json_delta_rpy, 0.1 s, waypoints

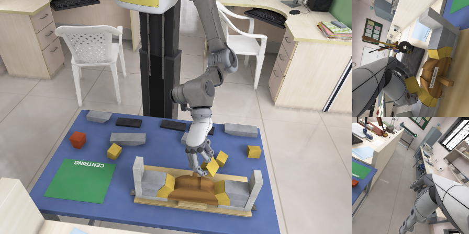R 489 -376 495, 0 0 -100, 100 0 0, 104, tips 9 -10 133, 25 112 135, 7 113 135, -11 113 131. L 641 524 173, 7 53 -84, -99 13 0, 42, tips 14 -20 134, 26 -79 135, 7 -79 135, -11 -46 60. Base. Camera 1141 606 799, -70 -27 -66, -39 92 4

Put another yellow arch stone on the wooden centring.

{"right": {"position": {"x": -0.1, "y": 0.2, "z": 0.0}}, "left": {"position": {"x": 17.2, "y": 28.7, "z": -27.8}, "rotation": {"roll": 6.3, "pitch": -0.5, "yaw": 22.0}, "grip": 0.27, "thumb": {"thumb_x": 0.0, "thumb_y": -23.0, "thumb_z": -5.0}, "index": {"index_x": -1.3, "index_y": 11.6, "index_z": -2.3}, "middle": {"middle_x": -0.4, "middle_y": 11.7, "middle_z": -3.4}, "ring": {"ring_x": 0.0, "ring_y": -0.1, "ring_z": 0.0}}, "base": {"forward": -0.1, "left": 0.0, "turn_left": 0.0}}
